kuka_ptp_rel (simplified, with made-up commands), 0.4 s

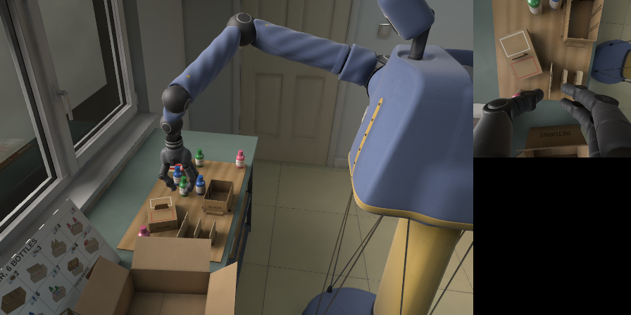R joints 106 7 -115 87 -69 19 -12, 790 90 238, -4 -1 -100, -100 -1 4, 30, tips 0 -27 176, 15 25 178, -15 25 178. Torso joints 738. Base. Camera 395 1185 1060, 14 -84 -52, -99 -17 1

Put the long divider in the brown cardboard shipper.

PTP_REL {A1 -2.55, A2 -1.46, A3 -0.46, A4 -2.72, A5 0.82, A6 -0.37, A7 -0.16}
GRIP(29.9)
SET_base({forward 0.0, left -0.1, turn_left -0.05})
